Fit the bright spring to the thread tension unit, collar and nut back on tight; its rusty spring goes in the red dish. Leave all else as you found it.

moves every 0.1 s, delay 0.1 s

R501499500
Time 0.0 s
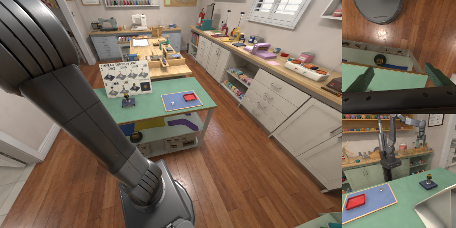C546 R383607347500600500412500453110e449512294

B504496500
B513488500
B524477500
B532468500
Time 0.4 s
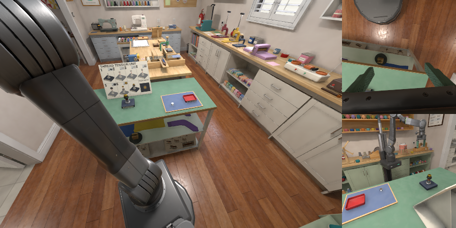C545 R383606348500600500412500453110e450512295

B535464500
B533467500
B526474500
B515485500
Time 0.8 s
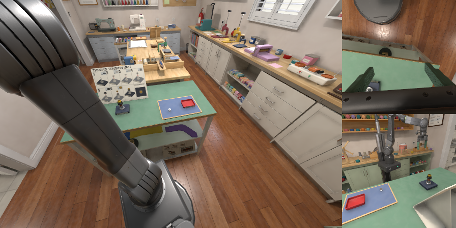C546 R383607347500600500412500453110e449512293

hold
hold
hold
hold
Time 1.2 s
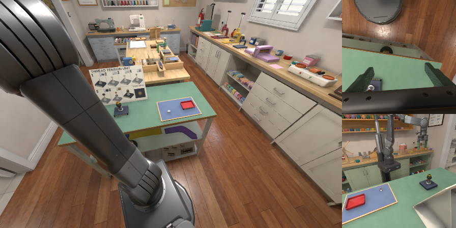C545 R383606347500600500412500453110e449512294

hold
R501500500
hold
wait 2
R503502508
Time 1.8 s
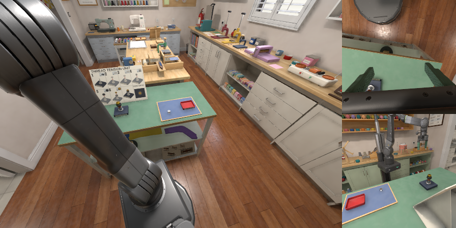C546 R383607347500600500412500453110e449512294

R506506519500499500500
R510511533
R513514544500498500500
R514516549500498500500
